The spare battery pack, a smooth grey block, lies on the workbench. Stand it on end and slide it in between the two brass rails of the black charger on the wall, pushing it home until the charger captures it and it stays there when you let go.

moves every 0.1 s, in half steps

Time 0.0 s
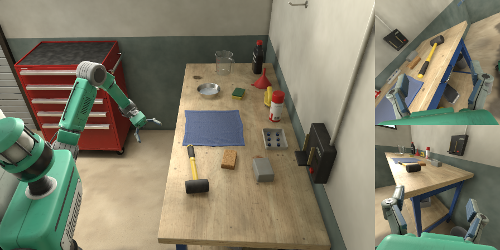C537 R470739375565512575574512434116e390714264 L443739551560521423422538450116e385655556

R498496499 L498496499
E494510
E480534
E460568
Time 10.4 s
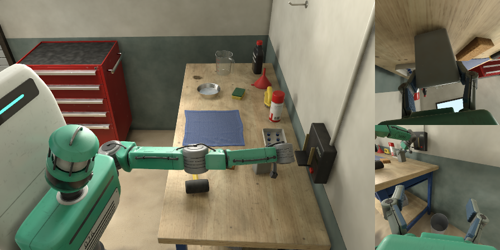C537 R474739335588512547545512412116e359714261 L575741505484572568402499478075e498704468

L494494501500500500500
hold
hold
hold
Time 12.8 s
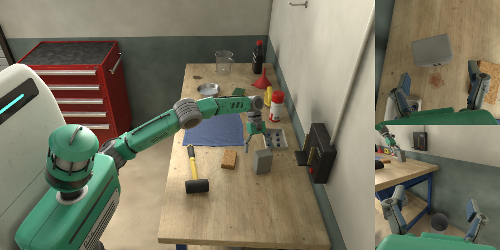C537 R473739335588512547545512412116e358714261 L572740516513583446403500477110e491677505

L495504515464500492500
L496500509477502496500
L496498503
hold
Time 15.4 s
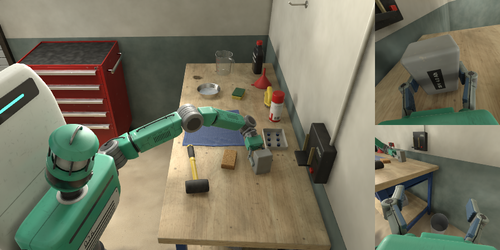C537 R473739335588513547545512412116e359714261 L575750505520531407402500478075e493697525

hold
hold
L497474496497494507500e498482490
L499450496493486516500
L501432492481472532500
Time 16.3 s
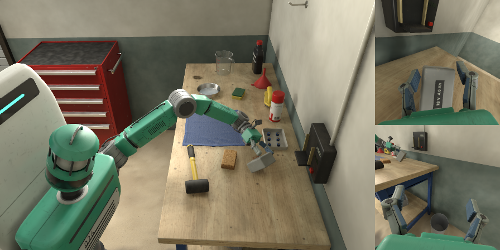C537 R474739335588512547545512412116e359714261 L576732503545519413431446452077e485678524

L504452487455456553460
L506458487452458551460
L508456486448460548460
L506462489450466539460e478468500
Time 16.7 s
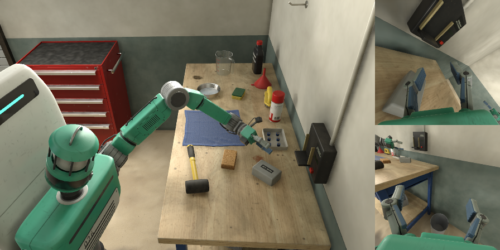C537 R473739335588512547545512412116e359715261 L578723500566509425471411464044e478667524

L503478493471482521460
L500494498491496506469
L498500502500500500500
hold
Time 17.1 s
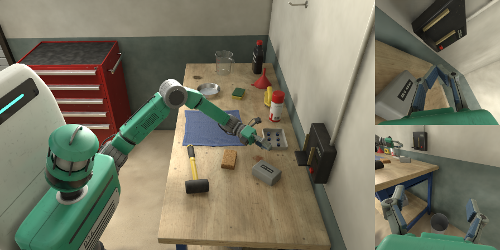C537 R473739335588513547545512412116e359714261 L578722500569507428478407470000e477665524

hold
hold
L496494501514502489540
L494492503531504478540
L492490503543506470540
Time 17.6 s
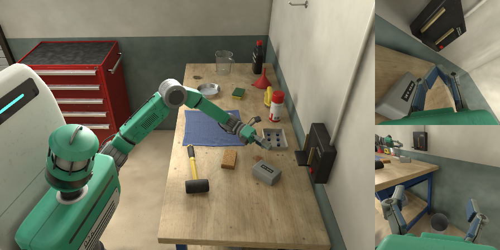C537 R473739335588513547545512412116e359714261 L578722500568510428471413461000e476663523

L492492503552506464540e499484474
L494494501556510461540e501484469
L494494501556512461540
L494496503554514462540
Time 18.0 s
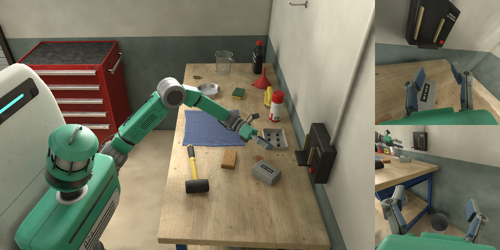C537 R473739335588512547545512412116e359714261 L577721500567520429447445435067e475660518

L493496505554514462540e501490473
L494496503554516462525e503490469
L494496501554518464500
L494498501554520464500
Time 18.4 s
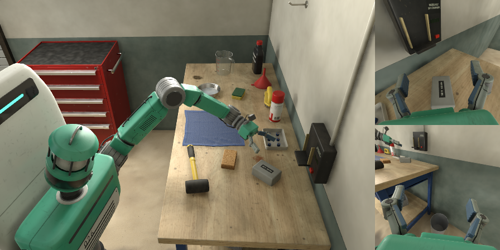C537 R473739335588512547545512412116e359714261 L576721501566530431430490429116e475657513

L492498503554520464500
L492498503552522464500e504496475
L494498503552526464500e506498475
L494498503553528466500
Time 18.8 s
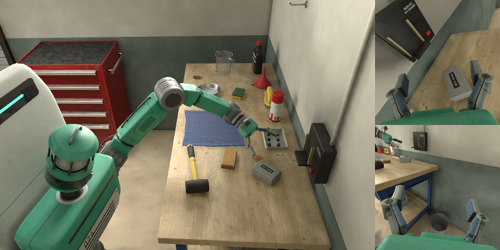C537 R473739335588512547545512412116e359714261 L575721502563539433423536447116e474655509

L494500503553528466500
L493500505551528466500
L492500503549530467500e504500479
L494500503549532467500
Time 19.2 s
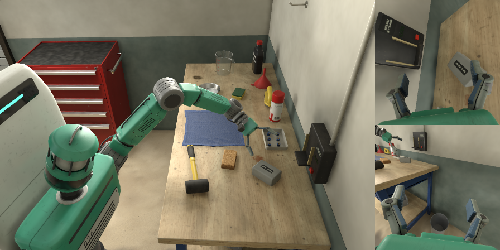C537 R473739335588512547545512412116e359714261 L574722502560548437429568484116e474654505

L494500503549534469500
L495500505549536469500
L492502503549538469500
L492502503548538471500e505502483
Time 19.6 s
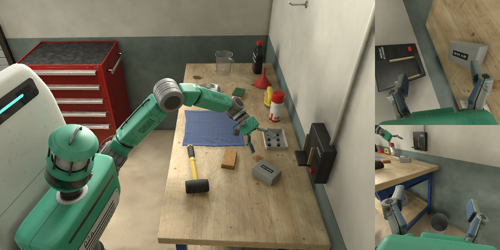C537 R473739335588512547545512412116e359714261 L574722503557557441448581528116e474653503

L494502503548538471500e505502481
L494504503546540471500
L492504503546542471500
L493504505546544473500
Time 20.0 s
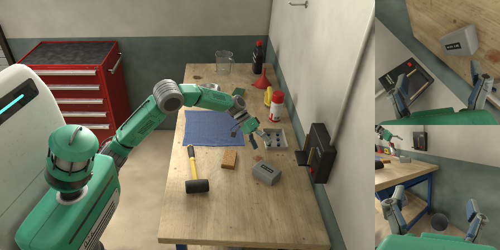C537 R473739335588512547545512412116e359714261 L573724504553565446479572566116e474653501

L494504503544546474500e508504486
L494506503542546476500
L494506503542548476500
L493506505540548476500
